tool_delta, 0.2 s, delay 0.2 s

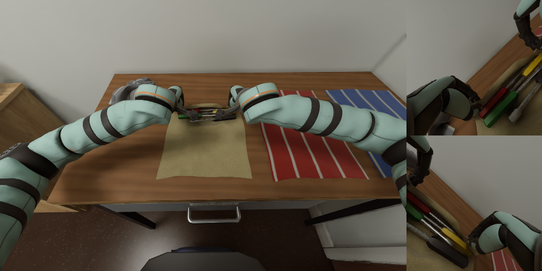R 90 367 385, -9 96 28, 0 -28 96, 0, tips 12 39 102, 15 47 104, 4 45 104. L -74 367 383, 8 96 28, 0 28 -96, 0, tips 13 -36 103, 17 -48 104, 4 -48 104. Base. Head 0 39. Camera 525, 0 81 59, 100 0 0

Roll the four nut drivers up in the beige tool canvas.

R500484496494501500500t504519490i502486494m500496498 L500516496505501500500t501492497i500506498m500502499 B500500500
